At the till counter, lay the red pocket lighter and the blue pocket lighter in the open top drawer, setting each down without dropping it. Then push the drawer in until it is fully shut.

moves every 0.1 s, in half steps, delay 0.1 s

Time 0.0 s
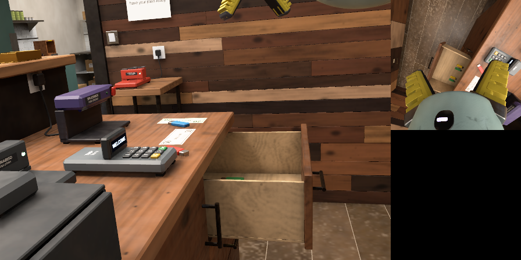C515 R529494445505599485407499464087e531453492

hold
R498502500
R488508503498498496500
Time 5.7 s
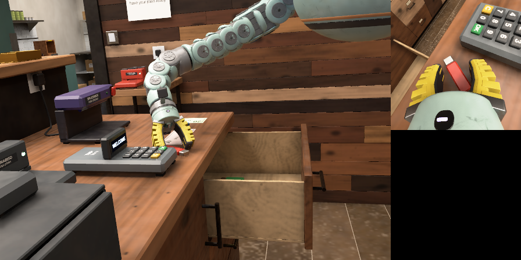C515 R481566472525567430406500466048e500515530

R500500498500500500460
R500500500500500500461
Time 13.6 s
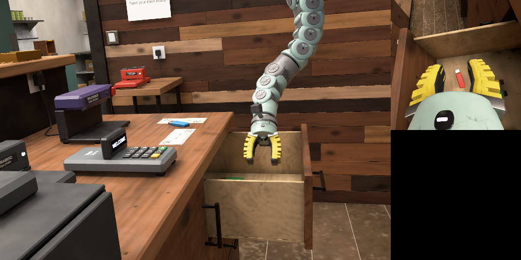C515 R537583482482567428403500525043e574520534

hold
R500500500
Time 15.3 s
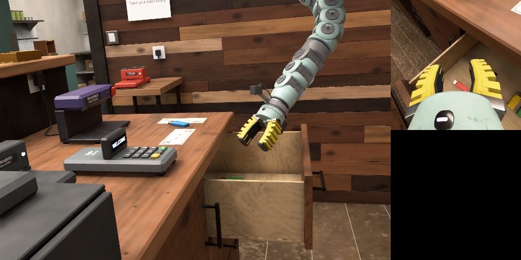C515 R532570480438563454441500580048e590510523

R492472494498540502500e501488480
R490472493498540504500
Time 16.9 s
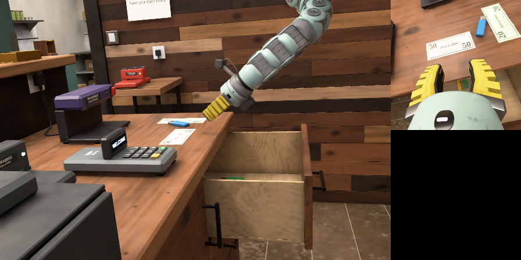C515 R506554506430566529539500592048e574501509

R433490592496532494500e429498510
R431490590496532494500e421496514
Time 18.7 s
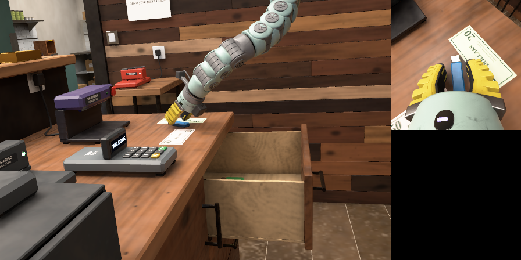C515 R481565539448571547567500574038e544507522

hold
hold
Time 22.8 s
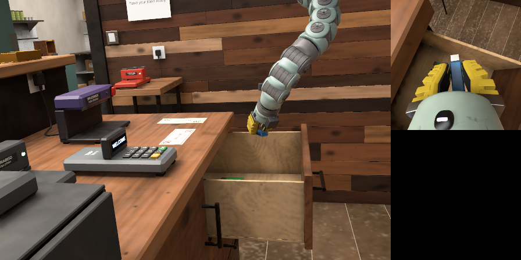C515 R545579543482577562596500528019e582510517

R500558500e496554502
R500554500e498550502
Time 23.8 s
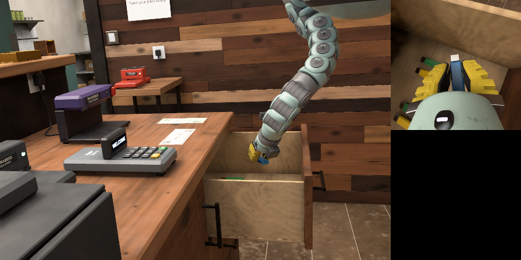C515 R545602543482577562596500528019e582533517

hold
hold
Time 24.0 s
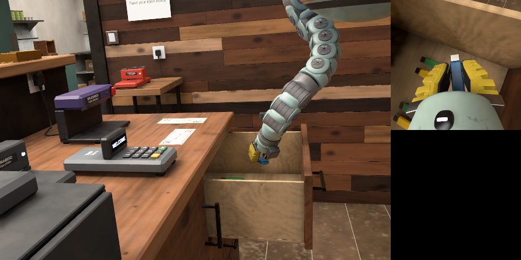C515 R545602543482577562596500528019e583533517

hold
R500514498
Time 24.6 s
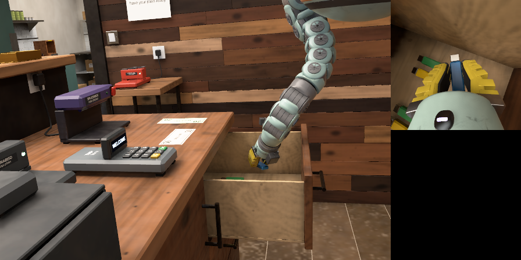C515 R545608542482576562596500528019e579537519

R500546498
R500534498
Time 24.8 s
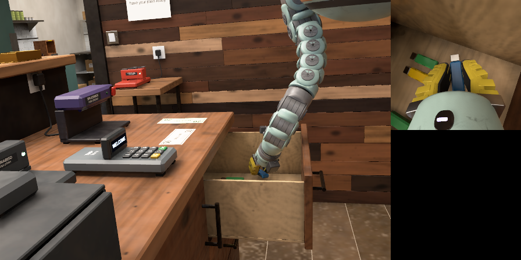C515 R545614542482576563596500527019e575541521

R500524500
R498514500
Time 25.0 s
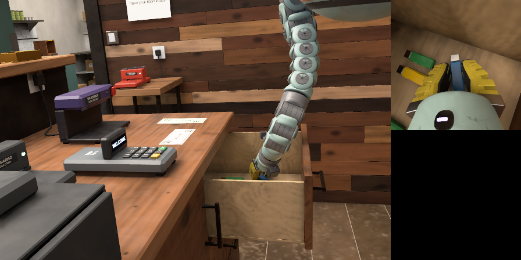C515 R545618542482576562596500527019e571542522

R502512500
hold
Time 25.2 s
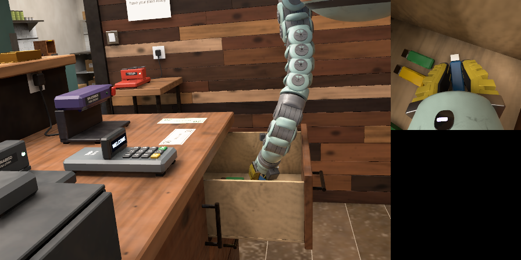C515 R545619542482576562596500527020e569543523

hold
hold
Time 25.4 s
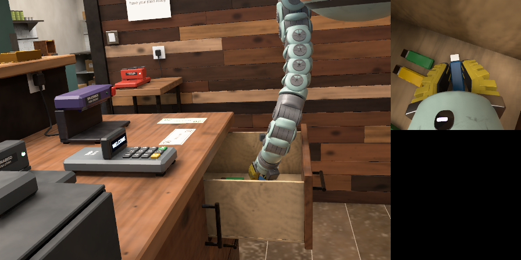C515 R545619543483576562596500527021e568543523

R502508498500500500525
hold
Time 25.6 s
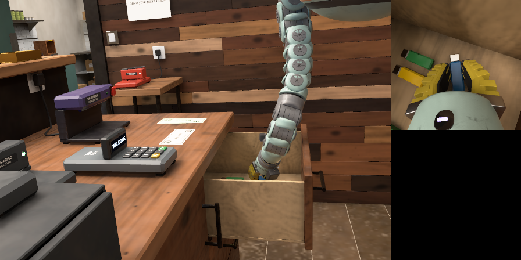C515 R545619543483576562596500527021e568543523

R502506498498500500500
hold
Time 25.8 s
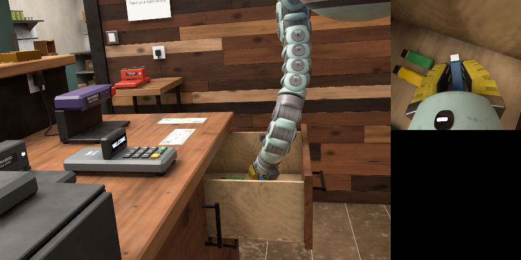C515 R545619543483576563596500527021e567543523

hold
R500502502
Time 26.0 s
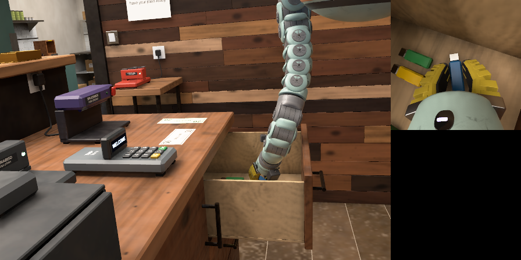C515 R545620542483577562596500527029e567543523

hold
hold
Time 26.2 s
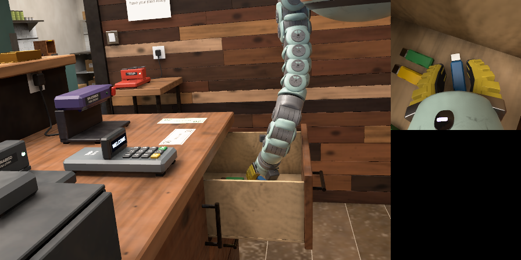C515 R544620542483577562596500527042e567543523

hold
hold
R502496502e498496502
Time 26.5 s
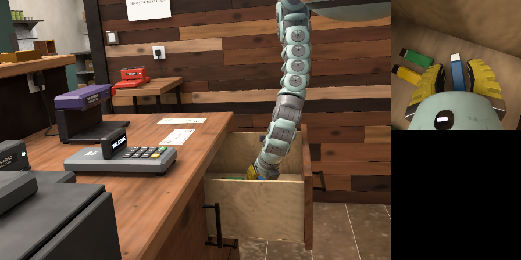C515 R545620542483577562596500527042e567543523

R502484502e498484502
R502466500e502466500
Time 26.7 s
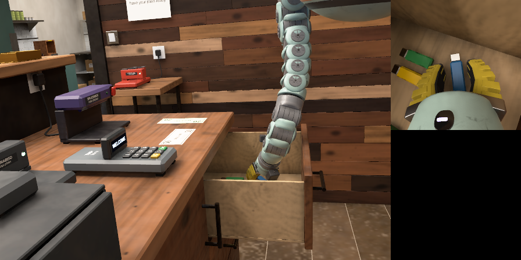C515 R545620542483577562596500527043e567543523

R500450500e512456499
R500444500e518450495
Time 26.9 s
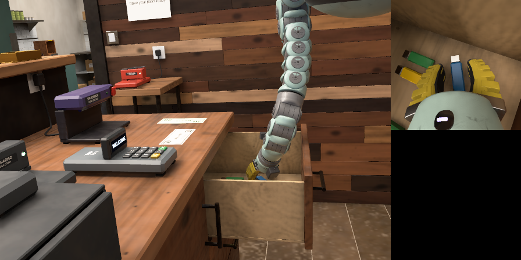C515 R545617542483577562596500527043e567540523

R498446500e512452497
R500454500e502456500
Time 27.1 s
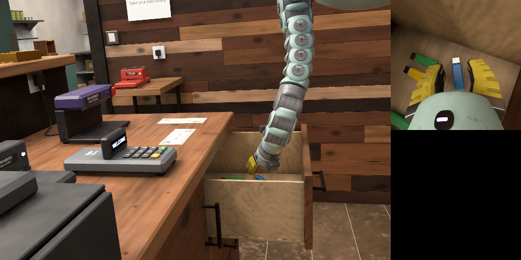C515 R545611543483577562596500527043e569535523

R502462500e490458503
R500474500e476466507
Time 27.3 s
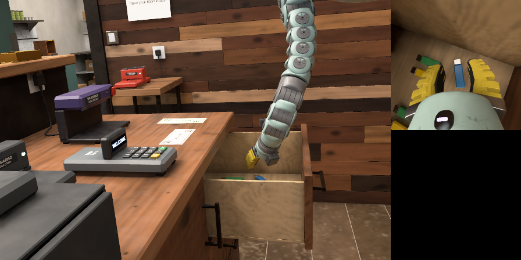C515 R545606542483577562596500527043e570530523

Re480484505
hold
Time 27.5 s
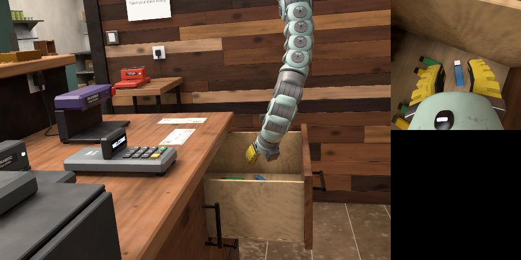C515 R545603542483577562596500527043e568526523

hold
hold
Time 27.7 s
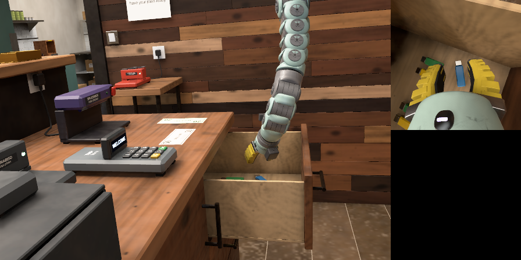C515 R545603542482577562596500527043e566526524

hold
R502488496502492500500
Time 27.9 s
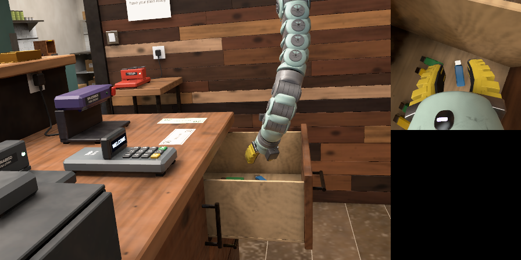C515 R545603542483577562596500527043e567526523

R504474492504484500500
R511456489508474502500
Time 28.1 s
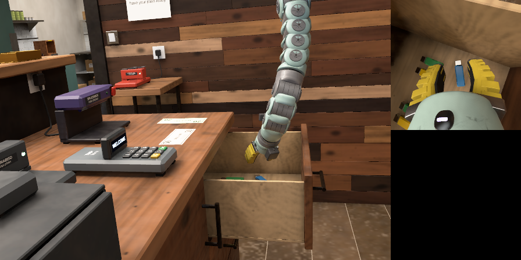C515 R544602542481576562596500528043e568526523

R509444488510466505460
R511438489512460507460
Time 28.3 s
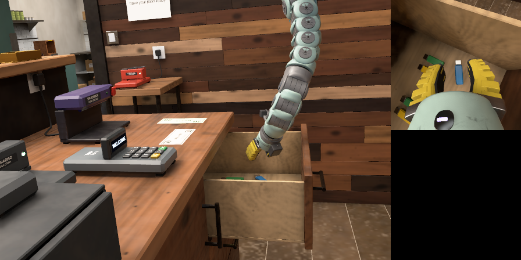C515 R545598541476575561593500536043e576524522

R511438489512460507460
R511436489512460507500
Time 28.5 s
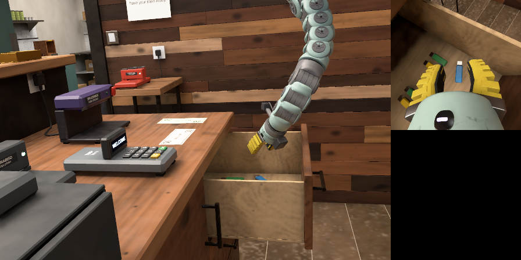C515 R546592540467573560588500548043e585521521

R513436489510460509461
R511438489510460509500
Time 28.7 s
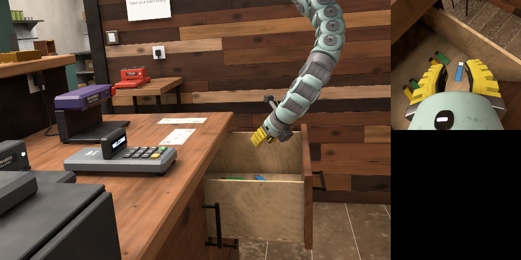C515 R548585539458570557580500560031e593517521

R513440487510462509500
R523450483508462508500
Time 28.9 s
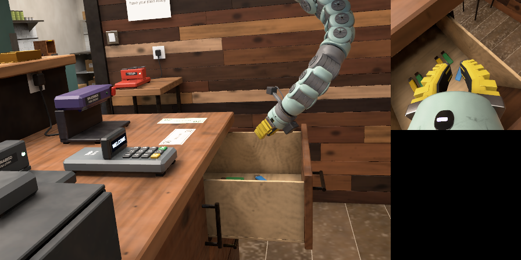C515 R549579537448568552571500570014e600513523

R537464478504460506500
R558484471502458502500
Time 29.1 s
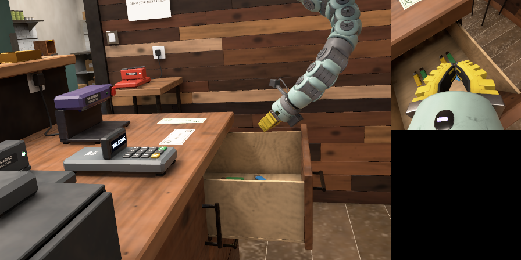C515 R551573536440565547561500579000e606509525

R572496466500458498500
R580504462498458498500
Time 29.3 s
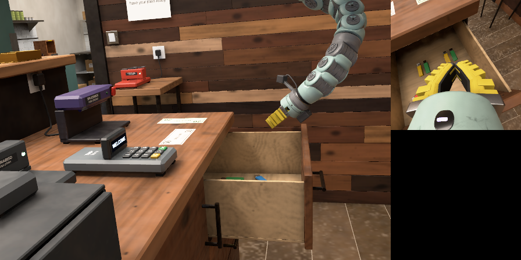C515 R556571533434565538549500587000e611506530

R582506463498460496500
R580506464498460496500
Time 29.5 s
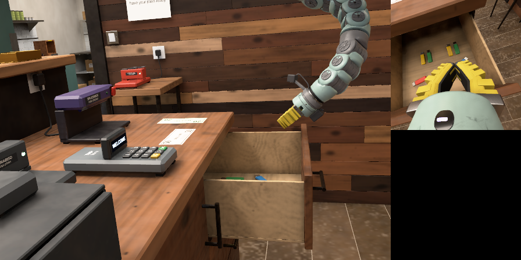C515 R564571530430566527536500593000e616504534

R580506464498460494500
R582506465498460494500
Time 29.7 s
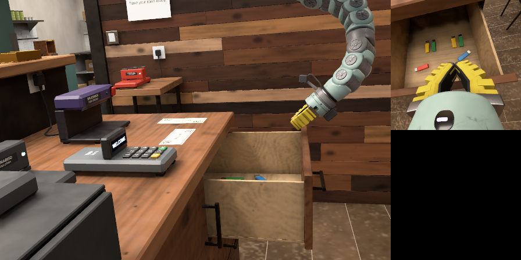C515 R572572526428567517523500597000e619503538

R578508462498462494500
R570516468500464496500
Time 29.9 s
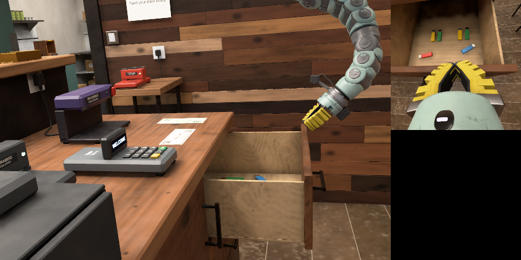C515 R581572522428569507509500600000e622503542

R554530475500470496500
R527552484500482498500
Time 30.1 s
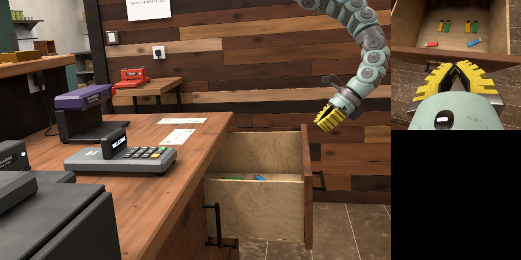C515 R588574519429570497496500600000e623503544

R500570492
R486572501
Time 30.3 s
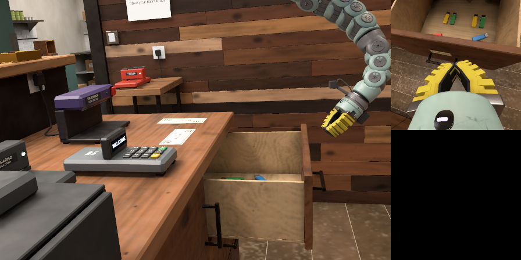C515 R592578517430570492488500599000e622508543

R484560503500500498500
R488538503
